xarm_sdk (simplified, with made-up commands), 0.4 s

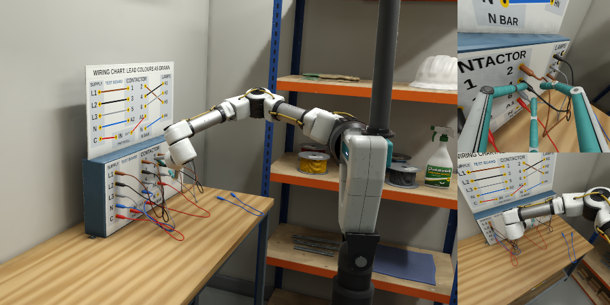R 681 -464 1032, 37 -83 -41, -92 -27 -29, 32, tips 0 -23 200, 19 11 200, -19 11 199. Base. Camera 269 1229 1525, 10 -97 -24, -99 -11 5
arm.set_servo_cartesian([681.1, -463.7, 1032.3, -145.0, -59.8, -104.8])
arm.set_gripper_position(155)
arm.move_thumb(0.0, -22.6, 199.6)
arm.move_index(19.1, 10.9, 199.6)
arm.move_middle(-19.2, 11.4, 199.4)
base.move(0.0, 0.0, 0.0)

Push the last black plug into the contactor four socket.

arm.set_servo_cartesian([680.9, -463.8, 1032.1, -145.1, -59.8, -104.8])
arm.set_gripper_position(0)
arm.move_thumb(0.0, -21.6, 199.3)
arm.move_index(-0.1, 0.1, 196.3)
arm.move_middle(-0.2, 0.6, 196.0)
base.move(-0.1, -0.1, 0.0)
